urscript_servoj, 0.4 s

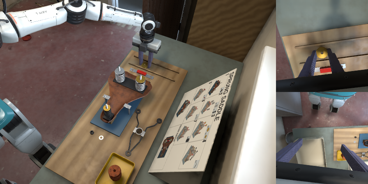R joints 130 14 -91 94 -51 96 -98, 342 -7 389, 0 0 -100, 0 100 0, 128. L joints 57 79 -79 38 104 -72 -123, 311 756 27, 1 0 -100, 98 19 1, 36. Torso joints 385. Base. Camera 746 100 870, -34 47 -81, 79 61 2
servoj([2.2656, 0.2501, -1.5836, 1.6471, -0.8849, 1.6715, -1.7129]) # right
rq_move(0) # right
servoj([0.9940, 1.3871, -1.3714, 0.6661, 1.8096, -1.2606, -2.1459]) # left
rq_move(183) # left
set_torso([0.385])
set_base([0.000, 0.000, 0.0000])

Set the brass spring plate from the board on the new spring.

servoj([2.2662, 0.2516, -1.5831, 1.6488, -0.8845, 1.6714, -1.7124]) # right
servoj([1.0164, 1.4111, -1.3638, 0.7033, 1.7834, -1.2854, -2.1250]) # left
rq_move(196) # left
set_base([0.000, 0.000, 0.0002])
